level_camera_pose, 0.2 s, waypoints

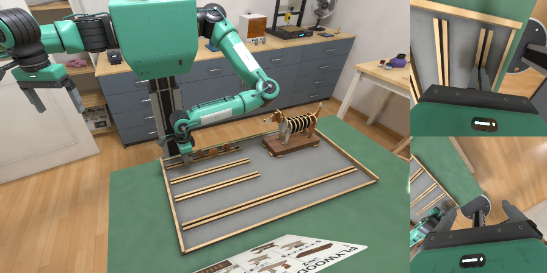R -427 297 503, 0 100 1, -100 0 7, 110. L -107 653 628, 1 100 0, -33 0 94, 5. Base. Camera 687, -2 64 77, 100 3 0
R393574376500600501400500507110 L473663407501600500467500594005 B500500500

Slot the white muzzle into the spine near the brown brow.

L473656407500600500467500594000
